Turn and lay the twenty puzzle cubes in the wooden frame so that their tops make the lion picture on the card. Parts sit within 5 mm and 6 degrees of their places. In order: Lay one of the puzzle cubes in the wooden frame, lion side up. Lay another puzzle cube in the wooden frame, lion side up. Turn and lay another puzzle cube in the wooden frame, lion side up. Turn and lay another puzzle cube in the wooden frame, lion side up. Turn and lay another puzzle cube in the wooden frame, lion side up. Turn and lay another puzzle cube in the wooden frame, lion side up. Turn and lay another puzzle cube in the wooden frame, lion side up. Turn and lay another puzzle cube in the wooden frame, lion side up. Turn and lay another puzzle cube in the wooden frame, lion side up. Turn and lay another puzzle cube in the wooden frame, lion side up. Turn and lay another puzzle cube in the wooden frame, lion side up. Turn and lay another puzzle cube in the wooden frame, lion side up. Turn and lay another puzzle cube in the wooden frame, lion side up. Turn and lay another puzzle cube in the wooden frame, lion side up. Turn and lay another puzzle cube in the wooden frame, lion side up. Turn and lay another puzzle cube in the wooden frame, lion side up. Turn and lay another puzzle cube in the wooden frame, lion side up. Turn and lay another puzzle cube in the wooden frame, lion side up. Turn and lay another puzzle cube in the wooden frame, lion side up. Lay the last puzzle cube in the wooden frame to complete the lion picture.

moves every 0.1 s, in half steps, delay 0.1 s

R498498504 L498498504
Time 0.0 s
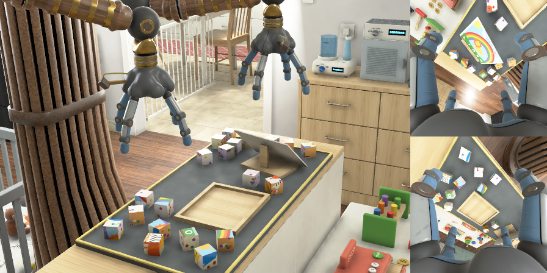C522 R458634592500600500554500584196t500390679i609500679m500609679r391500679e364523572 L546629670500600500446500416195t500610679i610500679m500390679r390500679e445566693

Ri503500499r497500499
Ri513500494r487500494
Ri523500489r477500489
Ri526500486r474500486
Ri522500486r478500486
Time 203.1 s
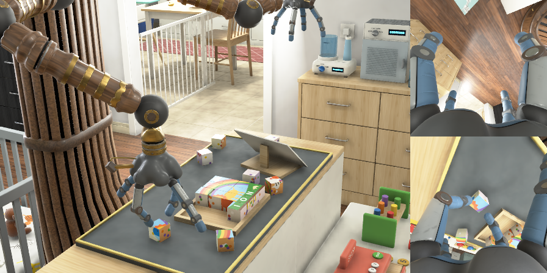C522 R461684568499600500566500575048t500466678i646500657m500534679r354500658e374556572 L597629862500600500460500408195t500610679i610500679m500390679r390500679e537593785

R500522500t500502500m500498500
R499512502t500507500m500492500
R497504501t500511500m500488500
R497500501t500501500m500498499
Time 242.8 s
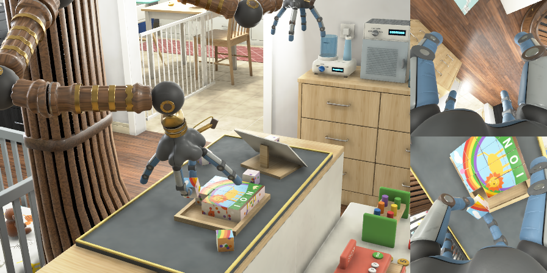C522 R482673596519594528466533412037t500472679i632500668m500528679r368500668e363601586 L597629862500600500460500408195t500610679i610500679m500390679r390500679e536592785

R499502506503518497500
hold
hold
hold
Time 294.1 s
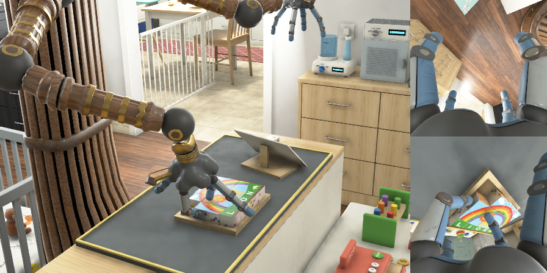C522 R490685586518594530548465580047t500467679i643500661m500533679r358500661e379583576 L598629862500600500460500408195t500610679i610500679m500390679r390500679e537593785

R498454504e501474494
R507436519e507460490
R517424540497502501500
R533418572494504504500i504500496
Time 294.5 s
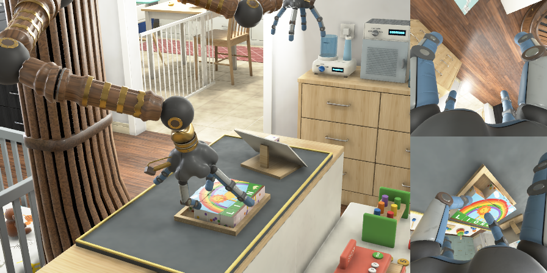C522 R490676587519594530548465580047t500467679i643500660m500533679r358500661e378578575 L597629862500600500460500408195t500610679i610500679m500390679r390500679e536592785

R550414599493504506500e562446489
R556414615493504506500e583440491
R557414618493504506500i503500497e589440496
R554414619493504506500e597448504
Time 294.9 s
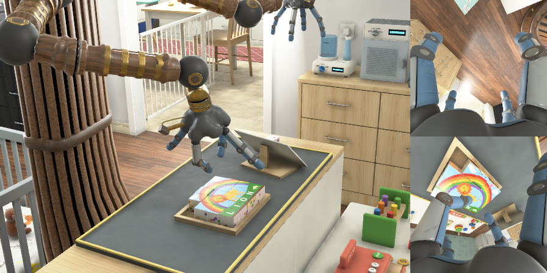C522 R502656609516596523553472580047t500467679i643500660m500533679r358500661e393562572 L598629862500600500460500408195t500610679i610500679m500390679r390500679e536592785

R555416617493506506500i503500497e611446512
R555430617493506506500e615452521
R557450618494504504500e620466530
R555488617494504504500i503500497e627484540
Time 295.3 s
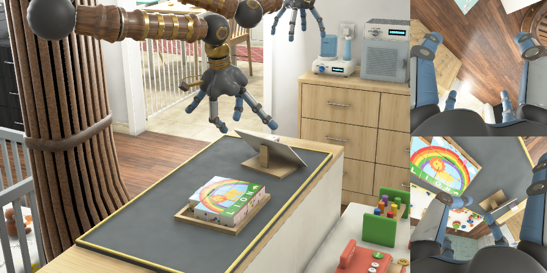C522 R514639635513598517557479579047t500467679i642500661m500533679r358500661e417550576 L598629862500600500460500408195t500610679i610500679m500390679r390500679e536592785

R555526617493504506500e632514553 Le502504501
R558550616493504506500e633528564 Le502496501
R556570615493506506500i503500497e628542575
R554576614494506504500e622548585
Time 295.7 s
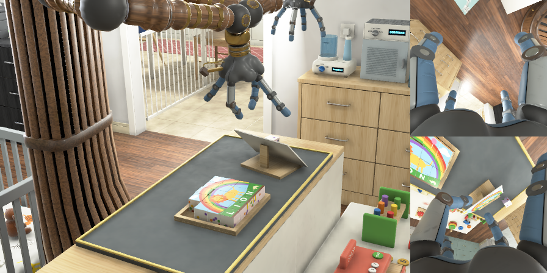C522 R527646660508599511561487578047t500467679i641500662m500533679r358500661e446555590 L598629862500600500460500408195t500610679i610500679m500390679r390500679e536592785

R553578616494506504500i503500497e615548596
R553578616492506503500i503500497e611552609
R555578612492504503500i506500494e601554618
R553578612494504504500e587558623
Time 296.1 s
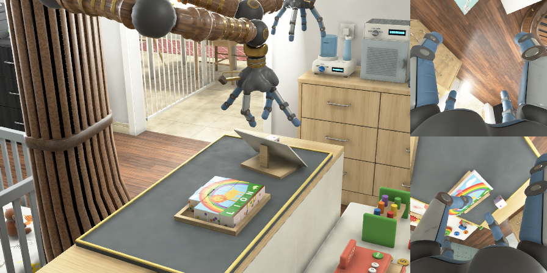C522 R540664686503600505565494576047t500467679i639500664m500533679r358500661e470565613 L598629862500600500460500408195t500610679i610500679m500390679r390500679e536592785

R550574604494504504500e575554626
R537560578495504502500e553544603
R524542548496504498500e532532571
R511522520
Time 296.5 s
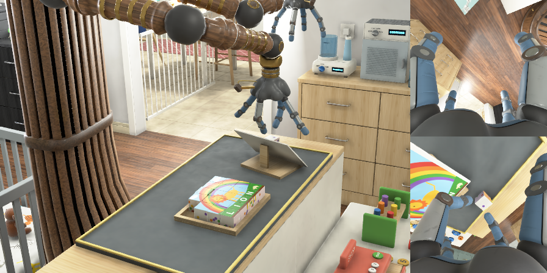C522 R550679706499600500568501574047t500467679i640500663m500533679r358500661e483574635 L598629862500600500460500408195t500610679i610500679m500390679r390500679e536593784

hold
hold
hold
hold
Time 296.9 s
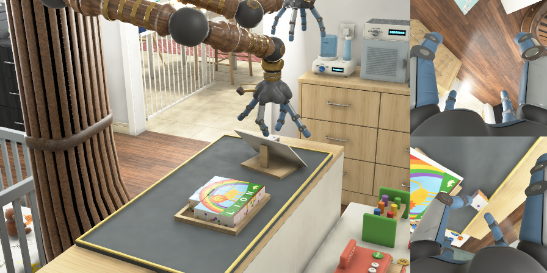C522 R551680707500600500568500573047t500467679i640500663m500533679r358500661e483574635 L598629862500600500460500408195t500610679i610500679m500390679r390500679e536592784

hold
hold
hold
hold
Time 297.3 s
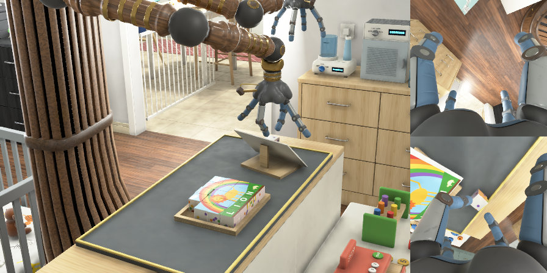C522 R551680708500600500568500573047t500467679i640500663m500533679r358500661e483575635 L598629862500600500460500408195t500610679i610500679m500390679r390500679e536592784

hold
hold
R496498498
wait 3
R497514497
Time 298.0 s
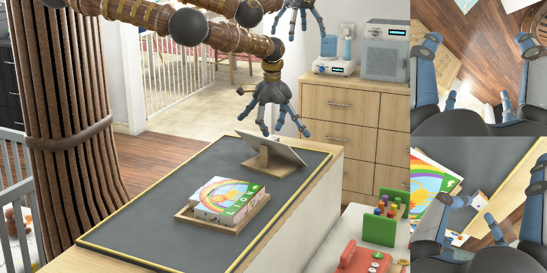C522 R551680707500600500568500573047t500467679i640500663m500533679r358500661e483575635 L598629862500600500460500408195t500610679i610500679m500390679r390500679e536592784

R497530497499500502500
R496532498
R498524499t500504500m500496500r496500496
R498514499t500509500m500491500
